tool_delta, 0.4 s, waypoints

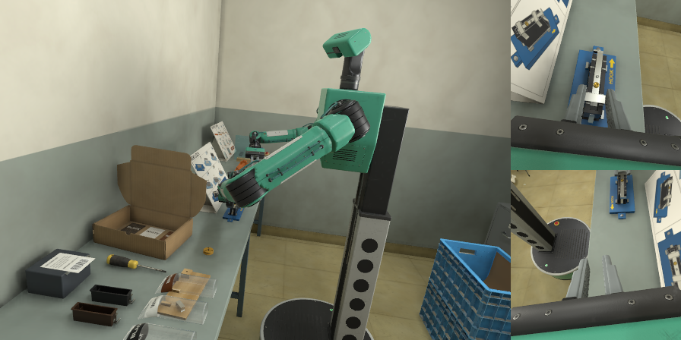R 39 461 1711, 5 67 -74, -100 1 -6, 19. L -51 563 1374, 11 64 76, 99 0 -14, 28. Base. Camera 623, 3 27 96, 100 -9 0

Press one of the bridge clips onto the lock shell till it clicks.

R500500500 L499501502500500500472
